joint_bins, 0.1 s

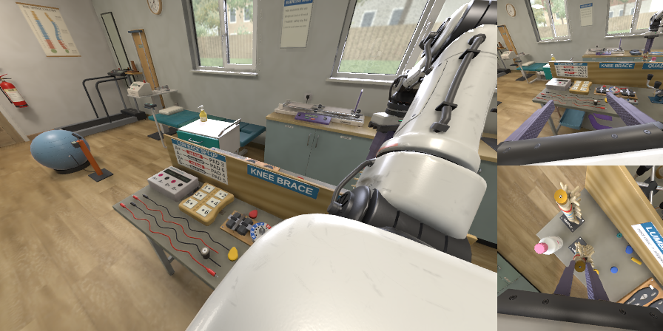R joints 14 130 -96 58 -10 71 139, -5 -781 271, 0 0 -100, 76 65 0, 26. L joints 18 28 0 132 -95 81 -19, 403 69 322, 30 -89 -35, -94 -34 6, 128. Torso joints 390. Base. Head -58 34. Camera 116 -75 598, 44 -70 -56, -85 -53 0

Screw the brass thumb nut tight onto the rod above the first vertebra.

126 128 128 128 129 129 132 33 128 128 128 128 128 128 128 255 128 128 128 128 128 128
